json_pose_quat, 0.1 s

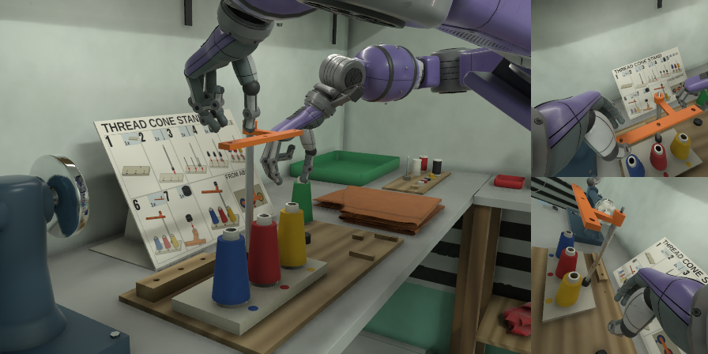R 515 -43 163, -3 2 -100, 69 72 -1, 36, tips 15 21 124, 23 72 126, 6 72 125, -10 40 66. L 450 219 294, 1 -31 -95, -100 -2 0, 35, tips 15 -22 124, 24 -72 125, 6 -72 125, -10 -40 66. Base. Camera 41 734 360, 55 -81 -21, -82 -57 1
{"right": {"position": [0.515, -0.043, 0.163], "rotation": [0.016, -0.371, -0.928, -0.003], "gripper": 0.036, "thumb": [0.015, 0.021, 0.124], "index": [0.023, 0.072, 0.126], "middle": [0.006, 0.072, 0.125], "ring": [-0.010, 0.040, 0.066]}, "left": {"position": [0.450, 0.219, 0.294], "rotation": [0.108, 0.705, -0.692, 0.113], "gripper": 0.035, "thumb": [0.015, -0.022, 0.124], "index": [0.024, -0.072, 0.125], "middle": [0.006, -0.072, 0.125], "ring": [-0.010, -0.040, 0.066]}, "base": [0.000, 0.000, 0.000]}

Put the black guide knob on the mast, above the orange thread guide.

{"right": {"position": [0.516, -0.072, 0.110], "rotation": [0.008, -0.359, -0.933, -0.002], "gripper": 0.035, "thumb": [0.014, 0.022, 0.124]}, "left": {"rotation": [0.109, 0.705, -0.692, 0.112], "ring": [-0.010, -0.040, 0.067]}}
